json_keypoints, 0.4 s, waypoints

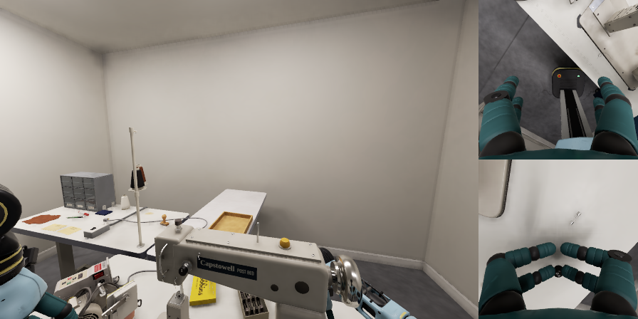R 440 -508 16, -1 0 -100, 95 -33 -1, 5, tips 19 -10 109, 19 10 109, -19 11 109, -19 -12 109. L 439 135 325, 0 0 -100, 0 -100 0, 112, tips 19 66 131, 19 -66 131, -19 -66 131, -19 66 131. Base. Head -29 7. Camera 135 -46 629, 87 -48 -13, -48 -88 0
{"right": {"points": [441.5, -508.1, 135.5, 428.6, -504.0, 15.7, 451.9, -512.1, 15.4], "thumb": [18.6, -10.4, 109.2], "index": [18.6, 10.5, 108.8], "middle": [-18.6, 11.5, 109.4], "ring": [-18.6, -11.8, 109.4]}, "left": {"points": [439.0, 135.0, 445.2, 438.9, 69.4, 325.0, 438.8, 201.1, 325.4], "thumb": [18.6, 66.1, 131.0], "index": [18.6, -66.1, 131.0], "middle": [-18.6, -66.1, 131.0], "ring": [-18.6, 66.1, 131.0]}, "base": [0.0, 0.0, 0.000], "head": [-0.500, 0.127]}

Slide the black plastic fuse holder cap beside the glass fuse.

{"right": {"points": [459.1, -482.8, 132.9, 451.8, -472.6, 13.0, 465.8, -493.0, 12.9], "thumb": [18.6, -10.2, 109.2], "index": [18.6, 10.7, 108.5], "middle": [-18.6, 2.5, 103.4], "ring": [-18.6, -2.8, 103.4]}, "left": {"points": [439.0, 134.9, 445.1, 439.0, 69.2, 325.0, 438.8, 200.9, 325.2]}}
